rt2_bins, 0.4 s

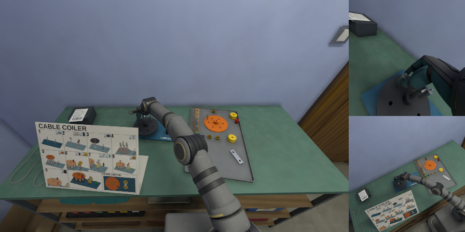R 645 362 87, -7 33 -94, 97 26 2, 4, tips 13 28 105, 13 50 105, 6 38 52. Base. Camera 23 158 675, 74 -1 -68, -2 -100 0

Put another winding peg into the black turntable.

0 128 128 124 128 128 128 255 128 128 128 128 128 128 128 128 128 128 128 128
